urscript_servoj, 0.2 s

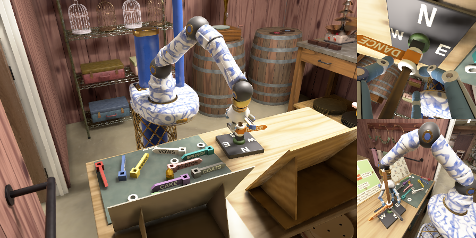R joints -22 44 -8 88 26 74 115, 452 204 113, -44 23 -86, -41 -91 -4, 69, tips 0 -55 146, 12 7 144, -51 30 152. Torso joints 588. Base. Camera 1335 -412 731, -82 32 -48, 38 92 -4
servoj([-0.3758, 0.7637, -0.1392, 1.5376, 0.4618, 1.2905, 2.0086])
rq_move(131)
set_thumb([0.000, -0.055, 0.146])
set_index([0.012, 0.007, 0.144])
set_middle([-0.051, 0.030, 0.152])
set_torso([0.588])
set_base([0.000, 0.000, 0.0000])

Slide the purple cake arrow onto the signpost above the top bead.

servoj([-0.3607, 0.7717, -0.1465, 1.4808, 0.4545, 1.3401, 2.0164])
rq_move(124)
set_index([0.023, 0.013, 0.146])
set_middle([-0.044, 0.025, 0.151])
